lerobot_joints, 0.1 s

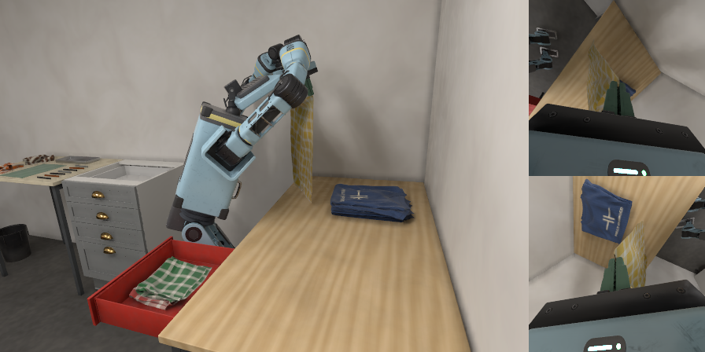R joints 156 24 -77 83 111 -114 -25, 432 -123 1375, 33 0 -94, -94 -1 -33, 1. L joints 161 36 -84 87 114 -113 -32, 431 206 1376, 33 0 -94, 94 1 33, 2. Torso joints 440. Base. Camera -40 -1550 1448, 16 94 -29, 98 -18 -5
{"right_j1.pos": 156.1, "right_j2.pos": 24.4, "right_j3.pos": -76.8, "right_j4.pos": 83.0, "right_j5.pos": 111.0, "right_j6.pos": -114.4, "right_j7.pos": -24.7, "right_grip.pos": 1, "left_j1.pos": 160.7, "left_j2.pos": 36.1, "left_j3.pos": -83.7, "left_j4.pos": 86.9, "left_j5.pos": 113.7, "left_j6.pos": -113.3, "left_j7.pos": -32.3, "left_grip.pos": 2, "t1.pos": 439.8, "forward.pos": 0.0, "left.pos": 0.0, "turn_left.pos": 0.0}

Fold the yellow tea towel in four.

{"right_j1.pos": 156.2, "right_j2.pos": 24.4, "right_j3.pos": -76.8, "right_j4.pos": 83.0, "right_j5.pos": 111.0, "right_j6.pos": -114.4, "right_j7.pos": -24.7, "right_grip.pos": 0, "left_j1.pos": 160.7, "left_j2.pos": 36.1, "left_j3.pos": -83.7, "left_j4.pos": 86.9, "left_j5.pos": 113.7, "left_j6.pos": -113.3, "left_j7.pos": -32.4, "left_grip.pos": 0, "t1.pos": 439.8, "forward.pos": 0.0, "left.pos": 0.0, "turn_left.pos": 0.0}
